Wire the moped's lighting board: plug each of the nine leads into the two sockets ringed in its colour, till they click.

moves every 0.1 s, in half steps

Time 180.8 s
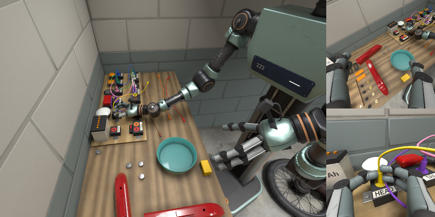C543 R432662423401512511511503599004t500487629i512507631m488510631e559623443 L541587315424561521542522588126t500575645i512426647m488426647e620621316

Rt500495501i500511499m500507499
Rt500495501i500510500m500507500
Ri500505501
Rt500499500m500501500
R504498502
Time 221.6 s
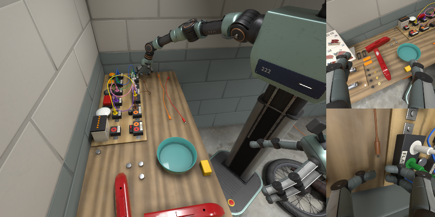C543 R465669533471596502407472475016t500483629i512517631m488516630e544574498 L560587300421561508526522594126t500575645i512426647m488426647e638622315

hold
hold
R516492500499500493500
R534490503497500484500
R564486504491496474500
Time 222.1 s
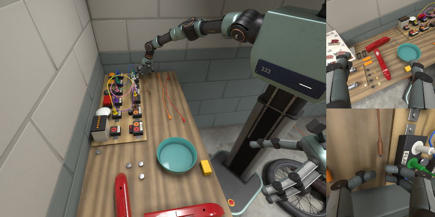C543 R468668533476597502406477475016t500483629i512517631m488516630e543572499 L560587300421561508526522594126t500575645i512426647m488426647e638622315

R595486503483492462500
R625484493473476452500
R641484480466458448500
R641482456460438447500
R629480430459424448500
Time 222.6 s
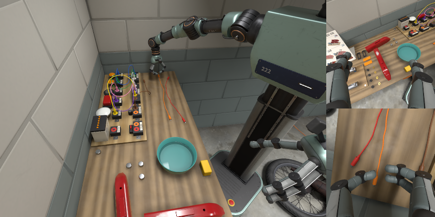C543 R498665529518596479413505451016t500483629i512517631m488516630e544572500 L560587300421561508526522594126t500575645i512426647m488426647e638622315

R593476403464418452500
R559474384477418457500
R526476376488420468500
R506478377496424480500
R486478381499428496500
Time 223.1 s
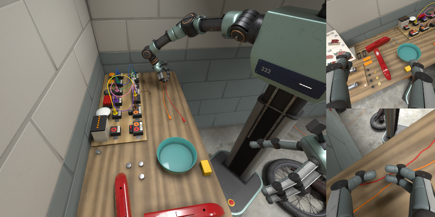C543 R511660501561579493470514406016t500483629i512517631m488516630e541568499 L560587299421561508526522594126t500575645i512426647m488426647e637622315

R476478389501432507500
R467478384503430519500
R461480383502432530500
R453480377495430541500
R451480371489430549500
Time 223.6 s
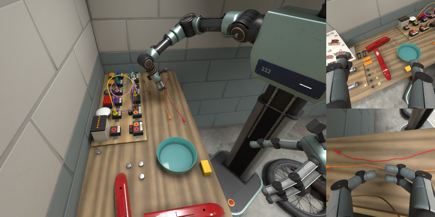C543 R501655473538589527528517406016t500483629i512517631m488516630e539568497 L560587299421561508526522594126t500575645i512426647m488426647e637622315

R448482371483438548500
R450484377481450542500
R459488393479470531500
R470492418481484518500
R485496445487494509500
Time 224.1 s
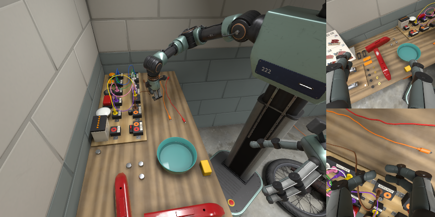C543 R488652444497598520556518419016t500483629i512517631m488516630e542585492 L560587300421561508526522594126t500575645i512426647m488426647e637622315

R495498463491498505500
R501496483
hold
R503498500
hold
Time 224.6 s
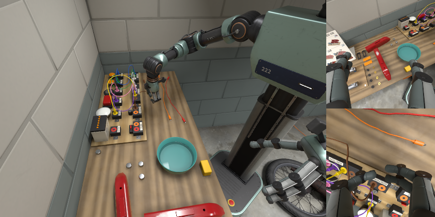C543 R487652438495599516556516419016t500483629i512517631m488516630e542590489 L560587300421561508526522594126t500575645i512426647m488426647e637622315

hold
hold
hold
R504498502
R503498503
hold
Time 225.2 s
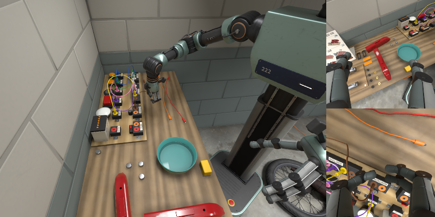C543 R487652439495599516556516419016t500483629i512517631m488516630e542590489 L560587299421561508526522594126t500575645i512426647m488426647e637622315

hold
hold
B500499496
B501495484
B502491466
B502486450
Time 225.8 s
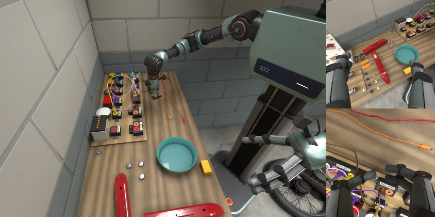C543 R488652449496599516551516415016t500483629i512517631m488516630e545590494 L552587305422561513532522592126t500575645i512426647m488426647e632622316

B502483437
B502480431
B503481430
B502482435
B502486447
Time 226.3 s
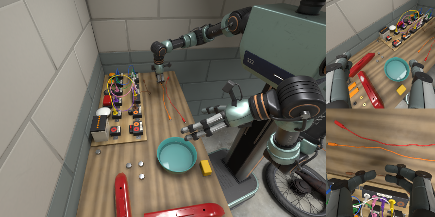C543 R497653491500599516530515406016t500483629i512517631m488516630e563590520 L525587337427561531553522582126t500575645i512426647m488426647e607622327

B501489461
B501494479
hold
hold
hold
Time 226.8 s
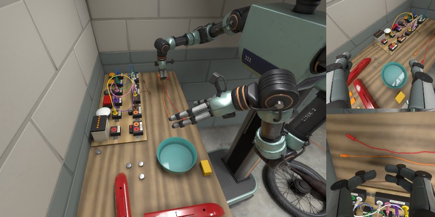C543 R501652499501599516525516404016t500483629i512517631m488516630e570590528 L521587343429561534557522579126t500575645i512426647m488426647e599622331

hold
hold
hold
hold
hold
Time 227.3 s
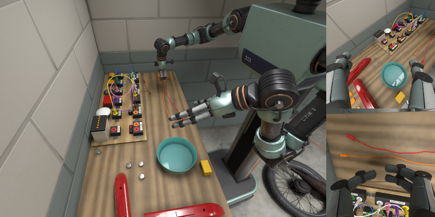C543 R500652500501599516525516404016t500483629i512517631m488516630e570590527 L521587344429561534557522579126t500575645i512426647m488426647e599622331

R503496500
R499496511502500499500
R493498529503498497500
R487508559506496495500
R477522588506494492500
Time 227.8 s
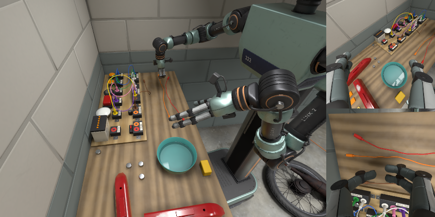C543 R498654508504598519527517405016t500483629i512517631m488516630e569588528 L521587344429561534557522579126t500575645i512426647m488426647e599622331

R463532605
R453536608499498498500
R450538587497502505500
R455538559496504508500
R469532529498502510500
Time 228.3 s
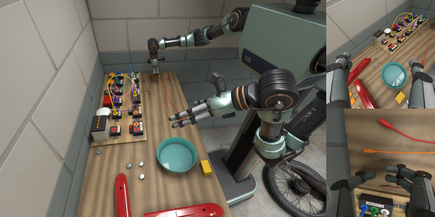C543 R487664530503599517526515405016t500483629i512517631m488516630e564593523 L521587344429561534557522579126t500575645i512426647m488426647e599622331

R485524510
R497514503
R502504499
hold
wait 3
R502496499500502500500
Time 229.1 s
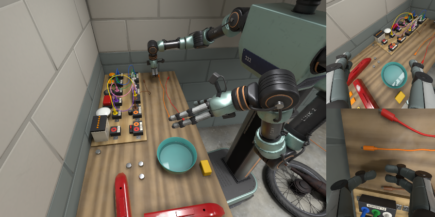C543 R485667530501599517526516405016t500483629i512517631m488516630e563595521 L521587344429561534557522579126t500575645i512426647m488426647e599622331

hold
R502496499
hold
hold
R507486505501504502500
R513478512501514502500
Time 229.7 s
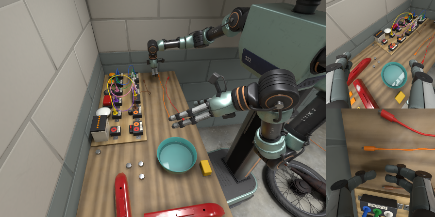C543 R486665531501598517523517404016t500483629i512517631m488516630e563595521 L521587344429561534557522579126t500575645i512426647m488426647e599622331

R521472524500534506500
R527474532501558510500
R530480538499580514500
R527492535497594518500
R504506515489600525500
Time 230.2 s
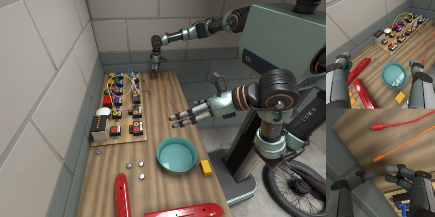C543 R491662539500599515461514409016t500483629i512517631m488516630e568583530 L521587344429561535557522579126t500575645i512426647m488426647e599622331

R478518493483600533500
R458518478477598535500
R450512472473594533500
R434506469475576529500
R426502468478550524500
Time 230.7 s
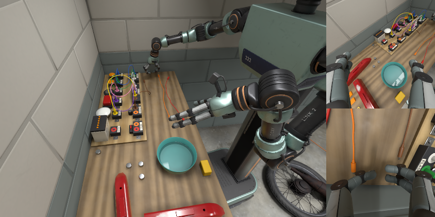C543 R477666533479598502409482464016t500483629i512517631m488516630e567587528 L521587344429561534557522579126t500575645i512426647m488426647e599622331

R430502473485528516500
R442504481491512511500
R464508489495504507500
R482510494
hold
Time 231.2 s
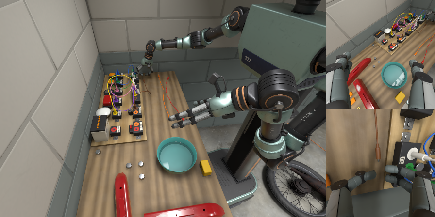C543 R465668530473596498407473474016t500483629i512517631m488516630e559595518 L521587344429561534557522579126t500575645i512426647m488426647e599622331

R502500499501500502500
hold
hold
R504508499
R504520499500502500500
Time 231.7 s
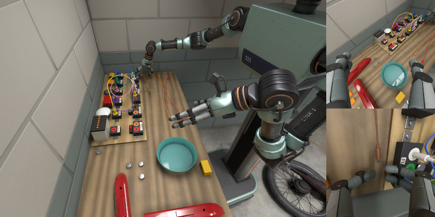C543 R466670530472596498407473474016t500483629i512517631m488516630e559596518 L521587344429561534557522579126t500575645i512426647m488426647e599622331

R503526500
R503526500498502501500
R503522500
R503514497
R503506485
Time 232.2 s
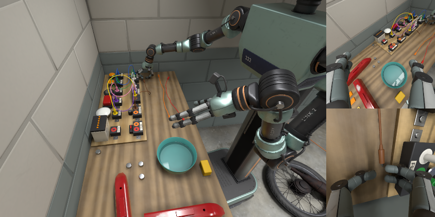C543 R466675530472596498407472475016t500483629i512517631m488515630e558599515 L521587344429561534557522579126t500575645i512426647m488426647e599622331

R505502472
R506500464m500502501
R505498462
R505502462
R504506465502500499500m500503501
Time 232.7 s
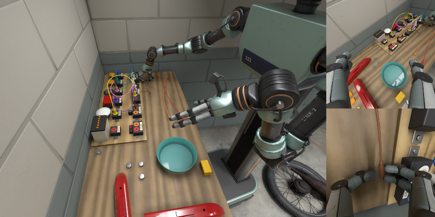C543 R467677522472596498407472476015t500483629i512516631m488514630e561601514 L521587344429561535557522579126t500575645i512426647m488426647e599622331

R507508478504500489500m500504502
R512508490506498476500i500500499
R513508497507498471500m500504502
R513506500508500472500m500504502
R509506498506500479500
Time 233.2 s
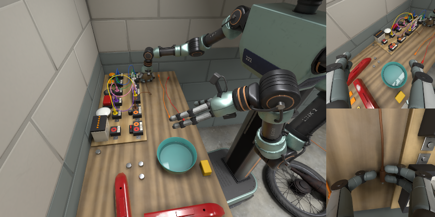C543 R471678521488599503404489475016t500483629i512516630m488516631e555603509 L521587343429561534557522579126t500575645i512426647m488426647e599622331

hold
Ri500500501m500503501
hold
hold
R500504494499504496500m500503500
R501504492499510496500t500504500i500496500m500497500
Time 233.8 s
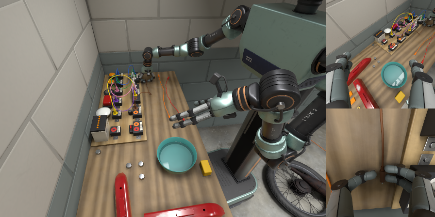C543 R471678520490599503404491475016t500483629i512516631m488516631e554603507 L521587343429561535557522579126t500575645i512426647m488426647e599622331

R499504493t500505500i500495500m500495500
Ri500495500m500495500
Rt500504500i500495500m500495500
Rt500498500i500495500m500501500
Ri500498500m500501500
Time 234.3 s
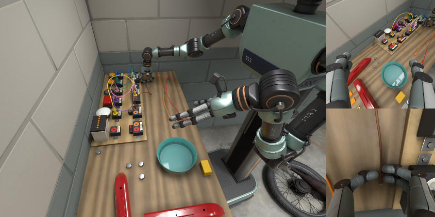C543 R470678520490599504403491479006t500487630i512510631m488511631e553603507 L521587343429561534557522579126t500575645i512426647m488426647e599622331

Rt500504497i500496498m500496498
Rt500511494i500493496m500491496
Rt500515491i500490494m500488494
Rt500513492
Rt500513492i500490494
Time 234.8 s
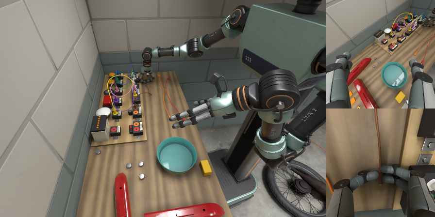C543 R471678520491599504403492479004t500488629i512508630m488510630e553603507 L521587343429561534557522579126t500575645i512426647m488426647e599622331

hold
hold
R506492498t500514492m500488494
R510482494498502501500
R520470486495506504500
R532466476491512508500
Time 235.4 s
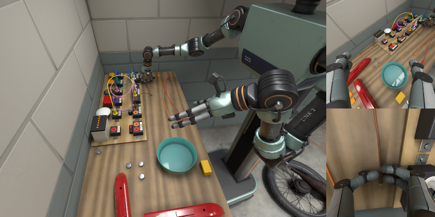C543 R472675518490599502402490481004t500488629i512508630m488510631e557603510 L521588344429561534557522579126t500575645i512426647m488426647e599622331

R538466470485518516500
R540472466477524522500
R538480465471526525500
R536484462468528527500
R531488463466524528500
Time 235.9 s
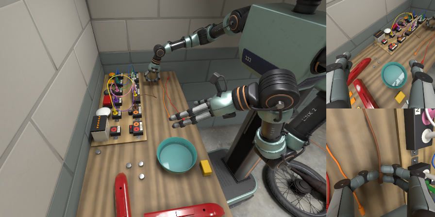C543 R481669510470595488405471504004t500488629i512508630m488510631e573589529 L521587344429561535557522579126t500575645i512426647m488426647e599622331

R529490463466520528500
R521494466468516530500
R518496469469514532500
R515496477473512530500
R514494483475514529500
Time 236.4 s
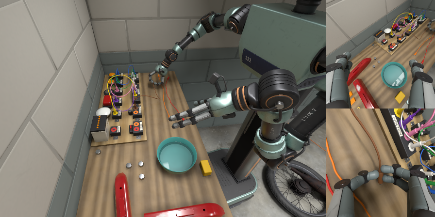C543 R485668501445578470417452528004t500488629i512508630m488510631e577573537 L521587344429561534557522579126t500575645i512426647m488426647e599622331

R515492484475518532500
R520490483470524536500
R525486468463536540500
R528486455457544542500
R524486448456552538500
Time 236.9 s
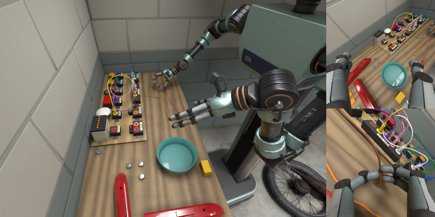C543 R489666495416546471447443562004t500488629i512508630m488510631e594586534 L521587344429561534557522579126t500575645i512426647m488426647e599622331

R519484439456554535500
R510482434458554531500
R501482433457554526500
R490480430453556525500
R479480429453556522500
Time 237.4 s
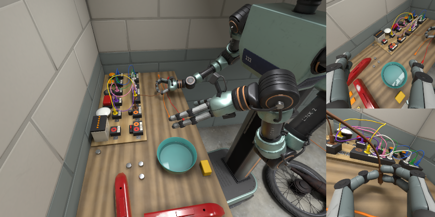C543 R490661480401516506500468595004t500488629i512508630m488510631e614617502 L521587344429561534557522579126t500575645i512426647m488426647e599622331

R455478420457546518500
R429474413466532516500
R404476418479516510500
R396480433491504505500
R406490457
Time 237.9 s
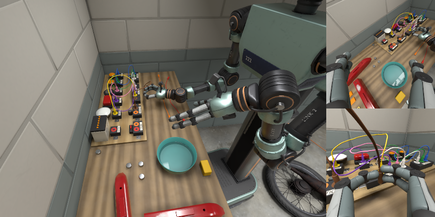C543 R470655460404508528527493596004t500488629i512508630m488510631e600630469 L521587343429561535557522579126t500575645i512426647m488426647e599622331

R422498477
R447502493
R469502500
R487502503
hold
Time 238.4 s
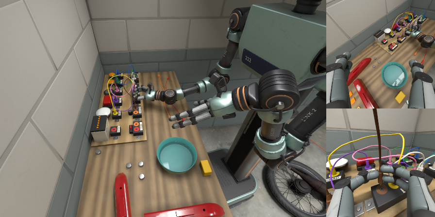C543 R457656457404508527527494596004t500488629i512508630m488510631e587631465 L521587343429561535557522579126t500575645i512426647m488426647e599622331

hold
R503498500
hold
hold
hold
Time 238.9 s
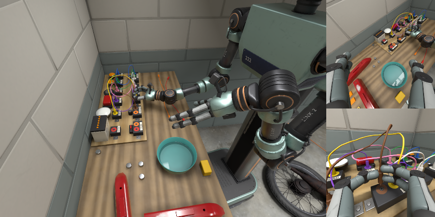C543 R457656457404509527527494596004t500488629i512508630m488510631e587631465 L521587343429561535557522579126t500575645i512426647m488426647e599622331

R501500502
hold
hold
hold
hold
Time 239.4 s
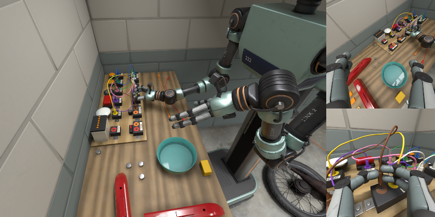C543 R457656457404509527527494596004t500488629i512508630m488510631e587631465 L521587343429561535557522579126t500575645i512426647m488426647e599622331

hold
R503498500
hold
hold
hold
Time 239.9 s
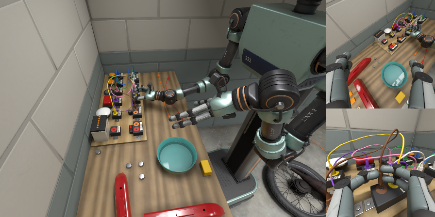C543 R457656457404508527527494596004t500488629i512508630m488510631e587631465 L521587343429561535557522579126t500575645i512426647m488426647e599622331

R503502503497502503500
R504508505492502506500t500519485i500485490m500483489
R504512505492502506500t500521484i500483489m500481488
R504512502495502504500t500521483
R503510500
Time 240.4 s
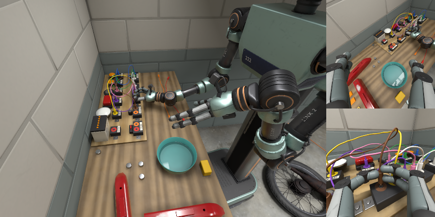C543 R458658458404506528528498596003t500489629i512508630m488510631e586630465 L521587343429561535557522579126t500575645i512426647m488426647e599622331

R501512502t500522483i500482488m500480487
R501514502
R503520500499500498500
R506526500
R510530502499500496500
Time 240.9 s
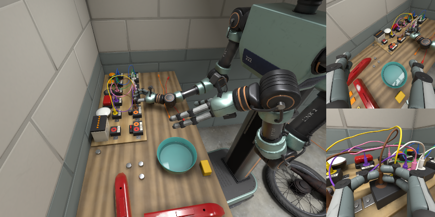C543 R457661458404506529529499596003t500489630i512508631m488510631e584630464 L521587343429561535557522579126t500575645i512426647m488426647e599622331

R513534502499498493500
R513534502498498491500
R513534502
R513534502499500493500
hold
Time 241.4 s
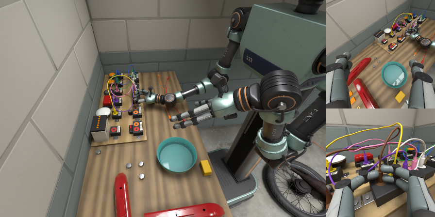C543 R458662458404507528528499596003t500489630i512508631m488510631e584630464 L522587343429561535557522579126t500575645i512426647m488426647e599622331

hold
R510524502499500496500
R507514502499500498500
R504504502500500500500
R503498500501500502500
R503494500
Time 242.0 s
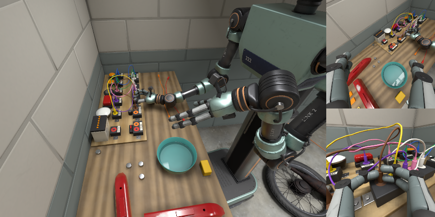C543 R458662458404506528528499596003t500489630i512508631m488510631e585630464 L521588343429561535557522579126t500575645i512426647m488426647e599622331

Rt500522482m500479487
R503494500t500517487i500488491m500485490
Rt500505495i500499497m500496496
Rt500496499i500507500m500505499
Rt500494500i500509500m500506499
Rt500494500i500509501m500506500
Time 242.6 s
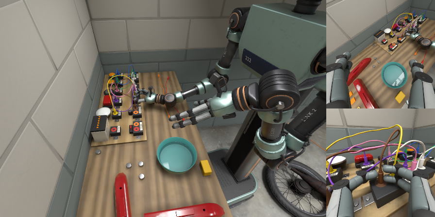C543 R458661458404506528528499596012t500485629i512514630m488514630e585630464 L521587343429561535557522579126t500575645i512426647m488426647e599622331

Ri500505500
R501500502t500499500i500501500m500501500
R503498500
R513496500
R528494499
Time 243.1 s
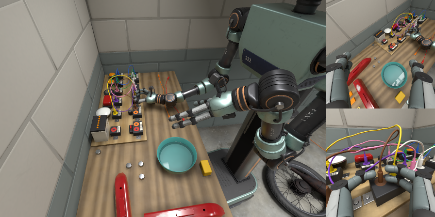C543 R459661458404506528528499596017t500483630i512516630m488516631e586630464 L521587343429561535557522579126t500575645i512426647m488426647e599622331

R555488503504500502500
R585484507507498505500
R614486514514496507500
R627488520524490506500
R612492523547476497500
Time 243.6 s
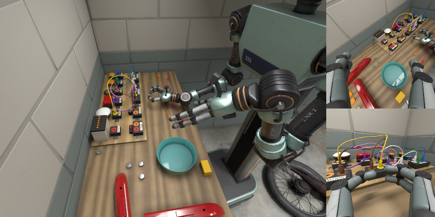C543 R484658461403501524523486596016t500483630i512516630m488516631e608629469 L521587343429561535557522579126t500575645i512426647m488426647e599622331

R583494521569462486500
R550496518582456483500
R533498514589452485500
R525498511593450489500
R524498506591450493500
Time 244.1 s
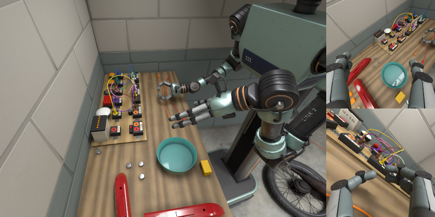C543 R495658464402511486483422560016t500483630i512516630m488516631e620619496 L521587343429561535557522579126t500575645i512426647m488426647e599622331

R524498506592448498500
R524496506591446502500
R522496505589446509500
R520498504588446514500
R520498504586442518500
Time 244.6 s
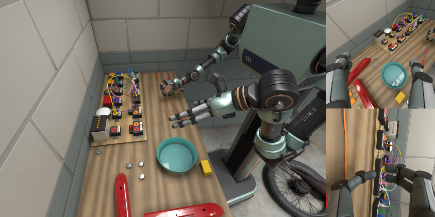C543 R501659464415530457480405475016t500483630i512516630m488516631e612602521 L521587344429561535557522579126t500575645i512426647m488426647e599622331

R522498505585438520500
R522498505579436519500
R523498502574434516500
R519502494568430506500
R514504486563434494500
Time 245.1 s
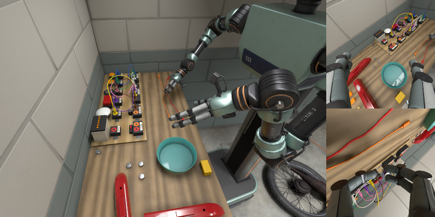C543 R506660464442557441523442422016t500483630i512516630m488516631e590578537 L521587344429561534557522579126t500575645i512426647m488426647e599622331

R511502488558442488500
R510500494549452487500
R514496501549450490500
R521492506551442496500
R521492509545442501500
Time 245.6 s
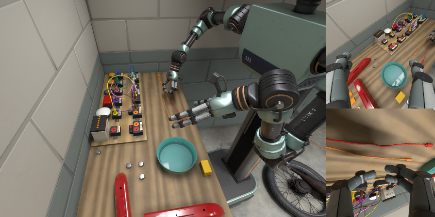C543 R510661464474585455559477423016t500483630i512516630m488516631e574568538 L521587344429561534557522579126t500575645i512426647m488426647e599622331

R517494504534448503500
R515496503527452504500
R515496503525452505500
R515498503524454503500
R514500498521454500500
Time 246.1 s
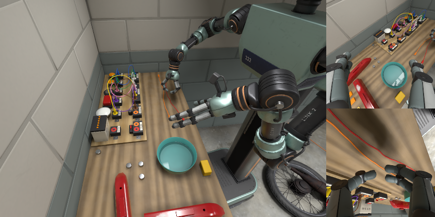C543 R514661465488594468587495451016t500483630i512516630m488516631e578581534 L521587344429561534557522579126t500575645i512426647m488426647e599622331

R516500497520454499500
R516500497520454499500
R516500497519456497500
R516500494516460494500
R518500493515460493500
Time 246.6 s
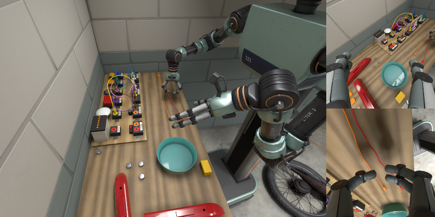C543 R517661464501598480599497488016t500483630i512516630m488516631e581600524 L521587344429561534557522579126t500575645i512426647m488426647e599622331

R520500493513460494500
R532496488513460494500
R545490485512464495500
R546488490509474498500
R537492497
